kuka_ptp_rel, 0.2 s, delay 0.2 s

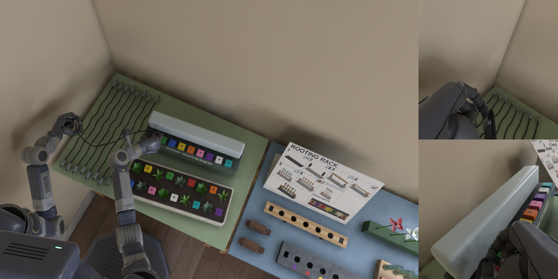R joints -50 41 17 54 -65 -66 132, 632 70 149, 71 29 -64, 38 -92 1, 0, tips 19 40 105, 19 51 107, 7 45 62, -11 43 56, -22 42 51. L joints 46 10 -15 115 27 -68 42, 509 329 240, 61 -50 -62, -64 -77 -1, 2, tips 19 -34 107, 20 -58 108, 7 -45 62, -10 -43 55, -22 -42 51. Torso joints 627. Base. Camera 200 -272 1477, 36 7 -93, 40 -91 8

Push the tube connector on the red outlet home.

R: PTP_REL {A1 -0.10, A2 1.74, A3 -0.02, A4 -2.45, A5 -1.43, A6 -2.38, A7 2.61}
R: GRIP(0.4)
L: PTP_REL {A1 -0.07, A2 -0.01, A3 -0.05, A4 0.05, A5 -0.12, A6 0.01, A7 0.09}
L: GRIP(0.2)
